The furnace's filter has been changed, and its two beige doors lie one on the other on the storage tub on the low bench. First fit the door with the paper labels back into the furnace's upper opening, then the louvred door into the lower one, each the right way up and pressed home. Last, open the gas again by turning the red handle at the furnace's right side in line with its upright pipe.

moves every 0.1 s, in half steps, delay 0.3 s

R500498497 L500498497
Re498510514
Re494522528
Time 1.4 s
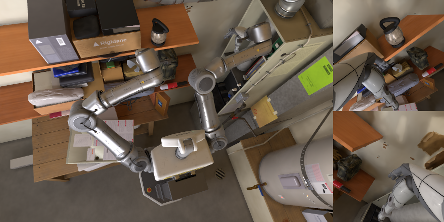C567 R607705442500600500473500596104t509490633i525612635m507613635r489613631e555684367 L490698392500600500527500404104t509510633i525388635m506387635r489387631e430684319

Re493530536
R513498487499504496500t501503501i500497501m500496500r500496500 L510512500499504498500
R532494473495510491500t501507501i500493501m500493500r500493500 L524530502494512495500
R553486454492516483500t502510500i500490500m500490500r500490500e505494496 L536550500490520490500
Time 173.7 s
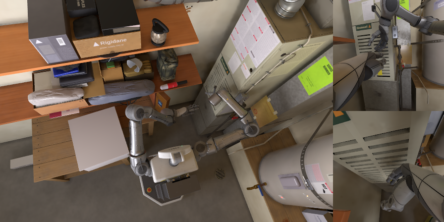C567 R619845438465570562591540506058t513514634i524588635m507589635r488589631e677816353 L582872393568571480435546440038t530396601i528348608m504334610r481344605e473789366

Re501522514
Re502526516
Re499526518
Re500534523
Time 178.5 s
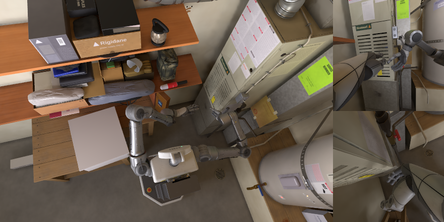C567 R635879415453548574563577490058t513514634i524588635m507589635r488589631e688880322 L582872393568571480435546440038t530396601i528348608m504334610r481344605e473789365

R583526461504520522500
R585526462506522521500
R583524463508522519500
R583520463506522521500
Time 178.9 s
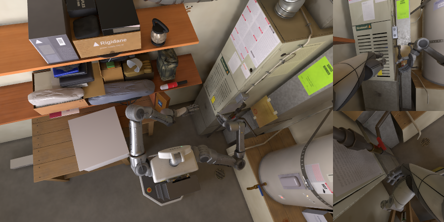C567 R654888405458536583543589483058t513514634i524588635m507589635r488589631e681897302 L582872393568571480435546440038t530396601i528348608m504334610r481344605e473789365

R586518464506522521500
R586518464508522519500
R584518465508522519500e472524481
R572516469506518518500e480520490
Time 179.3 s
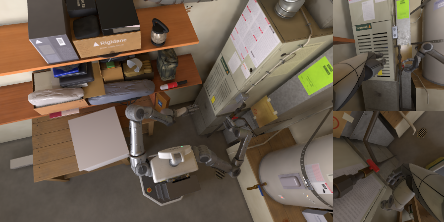C567 R671893398465528590528594482058t513514634i524588635m507589635r488589631e673905289 L582872393568571480435546440038t530396601i528348608m504334610r481344605e473789366

R556512477504514512500
R535506486503510508500
R514500492
hold
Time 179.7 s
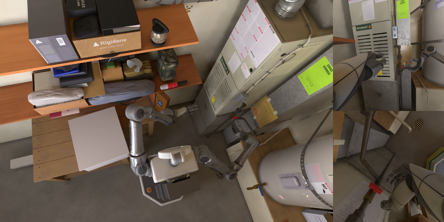C567 R691897390476518596508598484058t513514634i524588635m507589635r488589631e668910284 L582872393568571480435546440038t530396601i528348608m504334610r481344605e473789366

hold
hold
hold
hold
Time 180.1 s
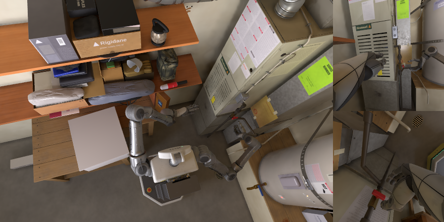C567 R696898389480515597504599485058t513514634i524588635m507589635r488589631e667910283 L582872393568571480435546440038t530396601i528348608m504334610r481344605e473789366

R498498501
hold
hold
hold
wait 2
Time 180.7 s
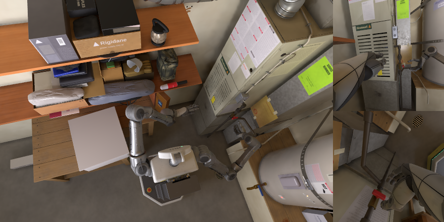C567 R696898389480516597504599485058t513514634i524588635m507589635r488589631e667910284 L582872393568571480435546440038t530396601i528348608m504334610r481344605e473789366

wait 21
R494500515t501505500i500497500m500496500r500497500
R490502533t501506500i500493500m500493500r500493500
R489504541i500495500m500495500r500495500
R491504540t501504500i500495500m500495500r500495500
R491504535t501503500i500495500m500495500r500495500
R494502528t501503500e504506528
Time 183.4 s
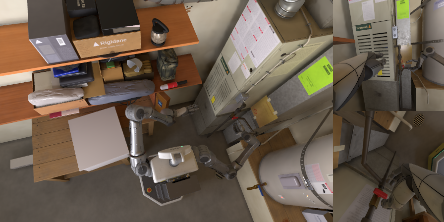C567 R695898393480516597504599485051t513517634i524585635m507585635r488586631e668911286 L582872393568571480435546440038t530396601i528348608m504334610r481344605e473789366

R494500522t500504500m500499500
R495500516t501517497i500491498m500495499
R496500508t500501500i501500500m499500500
Rm500501500
